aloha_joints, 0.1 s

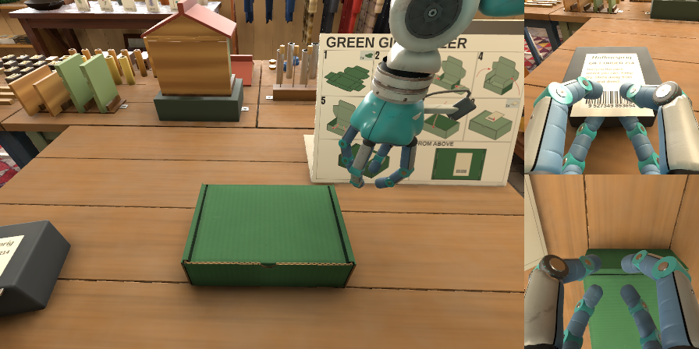R joints 75 40 -93 92 82 -65 -66, 448 -158 138, -1 0 -100, -70 71 0, 30, tips 0 -22 123, 21 0 123, 0 21 123, -22 0 123. L joints 14 59 -100 111 -64 -95 -94, 265 368 83, 96 18 -22, 29 -67 69, 25, tips 0 19 123, 20 0 123, 0 -19 123, -19 0 123. Torso joints 594. Base. Head 0 42. Camera 160 0 395, 74 0 -67, 0 -100 0
[0.237, 1.032, -1.750, 1.944, -1.122, -1.654, -1.633, 0.20, 0.000, 0.019, 0.123, 0.020, 0.000, 0.123, 0.000, -0.019, 0.123, -0.019, 0.000, 0.123, 1.307, 0.693, -1.632, 1.603, 1.429, -1.139, -1.148, 0.24, 0.000, -0.022, 0.123, 0.021, 0.000, 0.123, 0.000, 0.021, 0.123, -0.022, 0.000, 0.123, 0.594, 0.000, 0.000, 0.000, 0.001, 0.733]

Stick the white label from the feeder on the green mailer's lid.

[0.237, 1.032, -1.751, 1.944, -1.122, -1.654, -1.633, 0.14, 0.000, 0.015, 0.123, 0.016, 0.000, 0.123, 0.000, -0.014, 0.123, -0.013, 0.000, 0.123, 1.307, 0.693, -1.632, 1.603, 1.429, -1.139, -1.148, 0.24, 0.000, -0.022, 0.123, 0.022, 0.000, 0.123, 0.000, 0.022, 0.123, -0.022, 0.000, 0.123, 0.594, 0.000, 0.000, 0.000, 0.001, 0.733]
